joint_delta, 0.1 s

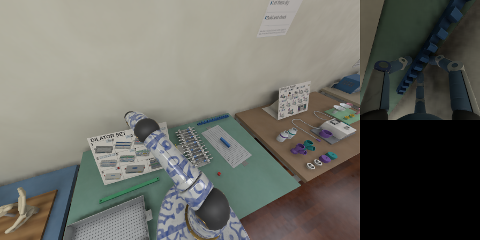R joints -27 64 -12 60 10 48 17, 666 221 20, 16 0 -99, 99 0 16, 39, tips 0 -28 147, 24 14 146, -24 14 146. Torso joints 580. Base. Camera 17 123 768, 67 -25 -70, -34 -94 0

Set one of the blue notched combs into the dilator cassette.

R500500500501500499500494t500506500i495497500m504497500
